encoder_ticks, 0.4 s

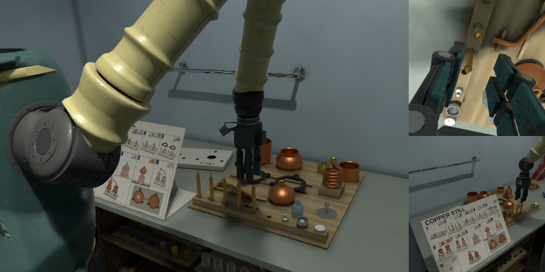R joints 149 29 8 128 -56 -35 -51, 571 -287 927, 0 1 -100, 100 7 0, 36. Torso joints 619. Camera -267 -781 1397, 74 58 -34, 60 -80 -6
3740,2375,2144,3503,1406,1651,1470,36,619

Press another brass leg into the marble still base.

3738,2381,2117,3508,1388,1664,1471,36,619
